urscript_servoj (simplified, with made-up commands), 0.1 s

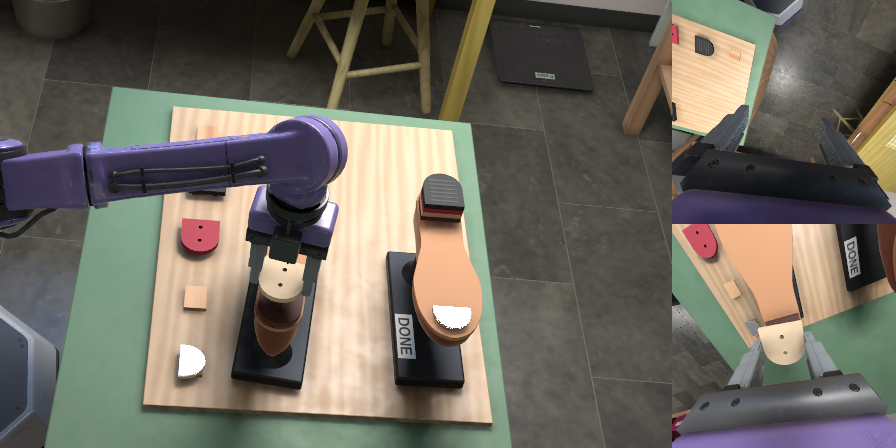R joints 146 42 31 62 90 119 -109, 548 -446 208, 0 1 -100, 94 -35 0, 53. L joints 144 1 22 32 46 -149 73, 556 187 354, 0 0 -100, 0 100 0, 94. Torso joints 653. Base. Camera 324 -1273 1250, 21 64 -74, 98 -16 14
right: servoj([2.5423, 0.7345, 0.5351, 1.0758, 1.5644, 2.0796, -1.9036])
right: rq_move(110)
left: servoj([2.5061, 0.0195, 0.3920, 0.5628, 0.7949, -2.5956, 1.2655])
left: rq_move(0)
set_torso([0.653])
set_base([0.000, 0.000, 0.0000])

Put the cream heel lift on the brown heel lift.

right: servoj([2.5346, 0.7426, 0.5324, 1.0789, 1.5591, 2.0639, -1.9875])
right: rq_move(143)
left: servoj([2.5067, 0.0199, 0.3919, 0.5642, 0.7941, -2.5947, 1.2647])
set_base([0.000, 0.000, -0.0003])
